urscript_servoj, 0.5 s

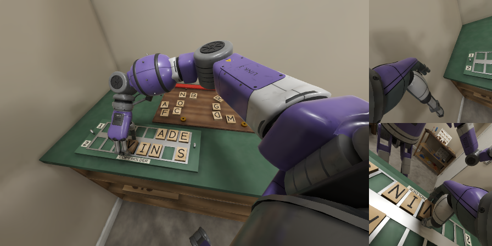R joints 116 29 -105 77 133 -72 -98, 487 -59 46, 2 6 -100, -67 74 3, 49, tips 15 14 124, 23 77 125, 7 77 125, -10 43 56. L joints 83 39 -16 114 47 -115 30, 525 251 247, 0 0 -100, -100 0 0, 96, tips 15 12 123, 21 -106 124, 4 -106 125, -13 -107 122. Torso joints 418. Base. Head -40 47. Camera 152 -51 449, 52 -44 -73, -64 -76 0
servoj([2.0188, 0.5135, -1.8388, 1.3355, 2.3284, -1.2570, -1.7156]) # right
rq_move(126) # right
set_thumb([0.015, 0.014, 0.124]) # right
set_index([0.023, 0.077, 0.125]) # right
set_middle([0.007, 0.077, 0.125]) # right
set_ring([-0.010, 0.043, 0.056]) # right
servoj([1.4413, 0.6779, -0.2845, 1.9825, 0.8161, -2.0073, 0.5207]) # left
rq_move(0) # left
set_thumb([0.015, 0.012, 0.123]) # left
set_index([0.021, -0.106, 0.124]) # left
set_middle([0.004, -0.106, 0.125]) # left
set_ring([-0.013, -0.107, 0.122]) # left
set_torso([0.418])
set_base([0.000, 0.000, 0.0000])
set_head([-0.7005, 0.8218])

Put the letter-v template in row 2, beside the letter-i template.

servoj([2.0045, 0.5112, -1.8377, 1.3282, 2.3215, -1.2515, -1.7230]) # right
rq_move(166) # right
set_thumb([0.016, 0.034, 0.121]) # right
set_index([0.023, 0.068, 0.123]) # right
set_middle([0.006, 0.065, 0.122]) # right
set_ring([-0.010, 0.042, 0.057]) # right
